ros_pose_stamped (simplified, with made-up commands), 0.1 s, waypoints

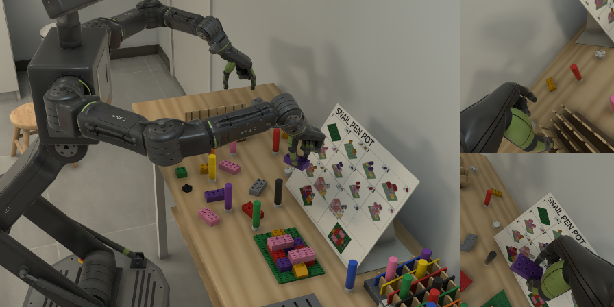R 647 -227 224, 1 0 -100, 68 74 1, 16, tips 14 25 124, 15 67 125, 6 45 63, -10 43 56, -22 42 51. L 500 279 183, -1 0 -100, -100 1 1, 50, tips 15 -3 125, 15 -92 125, 7 -44 74, -10 -41 66, -21 -39 60. Base. Camera 422 -1630 1143, 2 84 -54, 100 -2 2
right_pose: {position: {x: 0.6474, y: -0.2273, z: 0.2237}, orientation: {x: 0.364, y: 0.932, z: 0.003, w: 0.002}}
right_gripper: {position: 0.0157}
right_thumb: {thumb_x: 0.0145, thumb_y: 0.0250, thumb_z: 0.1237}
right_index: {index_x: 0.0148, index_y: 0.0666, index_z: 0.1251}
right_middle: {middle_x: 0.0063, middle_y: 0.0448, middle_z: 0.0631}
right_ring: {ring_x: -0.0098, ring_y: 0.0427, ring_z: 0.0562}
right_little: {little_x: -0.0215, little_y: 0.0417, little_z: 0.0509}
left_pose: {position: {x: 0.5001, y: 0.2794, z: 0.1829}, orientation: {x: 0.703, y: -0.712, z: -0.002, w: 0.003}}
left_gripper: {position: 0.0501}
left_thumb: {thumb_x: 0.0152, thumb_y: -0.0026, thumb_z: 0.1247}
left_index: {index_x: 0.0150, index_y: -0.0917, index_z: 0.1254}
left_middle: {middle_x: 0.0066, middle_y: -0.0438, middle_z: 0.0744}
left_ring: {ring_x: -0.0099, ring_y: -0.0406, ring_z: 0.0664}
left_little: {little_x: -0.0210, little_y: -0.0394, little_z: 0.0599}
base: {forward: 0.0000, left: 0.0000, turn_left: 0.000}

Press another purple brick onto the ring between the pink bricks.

right_pose: {position: {x: 0.6476, y: -0.2269, z: 0.2231}, orientation: {x: 0.363, y: 0.932, z: 0.002, w: 0.003}}
right_gripper: {position: 0.0012}
right_thumb: {thumb_x: 0.0161, thumb_y: 0.0366, thumb_z: 0.1213}
right_index: {index_x: 0.0163, index_y: 0.0561, index_z: 0.1224}
right_ring: {ring_x: -0.0099, ring_y: 0.0429, ring_z: 0.0561}
right_little: {little_x: -0.0210, little_y: 0.0413, little_z: 0.0511}
left_pose: {position: {x: 0.5003, y: 0.2800, z: 0.1827}, orientation: {x: 0.703, y: -0.711, z: -0.004, w: -0.002}}
left_thumb: {thumb_x: 0.0151, thumb_y: -0.0027, thumb_z: 0.1247}
left_index: {index_x: 0.0149, index_y: -0.0926, index_z: 0.1253}
left_middle: {middle_x: 0.0066, middle_y: -0.0438, middle_z: 0.0745}
left_little: {little_x: -0.0217, little_y: -0.0395, little_z: 0.0594}
base: {forward: 0.0011, left: 0.0000, turn_left: -0.024}
